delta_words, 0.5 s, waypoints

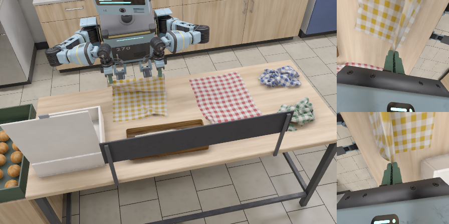R -386 1218 1466, 2 100 -3, 19 -3 -98, 2. L -92 1208 1504, 1 100 -3, -19 3 98, 2. Base. Camera 1386, -2 71 70, 100 3 0

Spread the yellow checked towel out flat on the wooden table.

R right 4 down 24 near 39 tipaway 1 cw 1 close 2 L right 5 down 26 near 43 tipaway 1 cw 1 close 2 B500500500
